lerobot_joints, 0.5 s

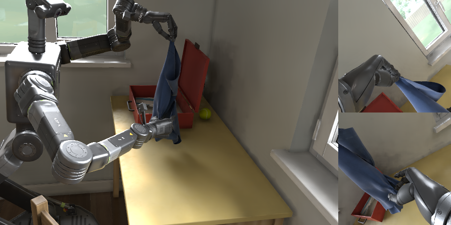R joints 57 64 -71 115 0 -4 153, 505 -120 203, 13 97 -19, 99 -13 0, 33, tips 15 25 124, 21 100 126, 4 47 125, -13 47 122, -27 49 110. L joints 106 8 -53 94 38 -92 50, 537 -57 522, 56 -13 -82, -78 26 -57, 0, tips 15 -42 124, 24 -48 125, 5 -48 126, -13 -47 122, -28 -49 109. Torso joints 246. Base. Camera 225 -1330 818, 22 88 -43, 97 -21 8
{"right_j1.pos": 57.3, "right_j2.pos": 64.3, "right_j3.pos": -71.0, "right_j4.pos": 114.5, "right_j5.pos": 0.0, "right_j6.pos": -3.9, "right_j7.pos": 153.0, "right_grip.pos": 34, "right_thumb_x.pos": 15.0, "right_thumb_y.pos": 25.1, "right_thumb_z.pos": 124.5, "right_index_x.pos": 20.5, "right_index_y.pos": 99.6, "right_index_z.pos": 126.1, "right_middle_x.pos": 4.0, "right_middle_y.pos": 46.6, "right_middle_z.pos": 125.1, "right_ring_x.pos": -12.6, "right_ring_y.pos": 47.2, "right_ring_z.pos": 121.7, "right_little_x.pos": -27.2, "right_little_y.pos": 49.2, "right_little_z.pos": 109.6, "left_j1.pos": 106.0, "left_j2.pos": 8.0, "left_j3.pos": -53.2, "left_j4.pos": 93.8, "left_j5.pos": 37.6, "left_j6.pos": -92.3, "left_j7.pos": 50.0, "left_grip.pos": 0, "left_thumb_x.pos": 14.8, "left_thumb_y.pos": -42.2, "left_thumb_z.pos": 124.3, "left_index_x.pos": 23.6, "left_index_y.pos": -47.6, "left_index_z.pos": 124.8, "left_middle_x.pos": 5.1, "left_middle_y.pos": -47.9, "left_middle_z.pos": 126.3, "left_ring_x.pos": -12.8, "left_ring_y.pos": -46.9, "left_ring_z.pos": 121.6, "left_little_x.pos": -27.9, "left_little_y.pos": -48.9, "left_little_z.pos": 108.8, "t1.pos": 246.2, "forward.pos": 0.0, "left.pos": 0.0, "turn_left.pos": 0.0}

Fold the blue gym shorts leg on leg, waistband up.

{"right_j1.pos": 57.2, "right_j2.pos": 64.3, "right_j3.pos": -71.0, "right_j4.pos": 114.6, "right_j5.pos": 0.0, "right_j6.pos": -3.9, "right_j7.pos": 153.0, "right_grip.pos": 23, "right_thumb_x.pos": 15.0, "right_thumb_y.pos": 37.1, "right_thumb_z.pos": 124.6, "right_index_x.pos": 20.7, "right_index_y.pos": 104.0, "right_index_z.pos": 124.3, "right_middle_x.pos": 4.0, "right_middle_y.pos": 47.0, "right_middle_z.pos": 124.2, "right_ring_x.pos": -12.6, "right_ring_y.pos": 47.1, "right_ring_z.pos": 121.7, "right_little_x.pos": -27.1, "right_little_y.pos": 49.1, "right_little_z.pos": 109.6, "left_j1.pos": 106.0, "left_j2.pos": 7.9, "left_j3.pos": -53.2, "left_j4.pos": 93.8, "left_j5.pos": 37.6, "left_j6.pos": -92.3, "left_j7.pos": 50.0, "left_grip.pos": 0, "left_thumb_x.pos": 17.9, "left_thumb_y.pos": -67.5, "left_thumb_z.pos": 112.7, "left_index_x.pos": 18.7, "left_index_y.pos": -33.2, "left_index_z.pos": 118.3, "left_middle_x.pos": 4.6, "left_middle_y.pos": -40.3, "left_middle_z.pos": 122.0, "left_ring_x.pos": -12.8, "left_ring_y.pos": -47.6, "left_ring_z.pos": 121.5, "left_little_x.pos": -27.8, "left_little_y.pos": -48.9, "left_little_z.pos": 108.8, "t1.pos": 246.3, "forward.pos": 0.0, "left.pos": 0.0, "turn_left.pos": 0.0}
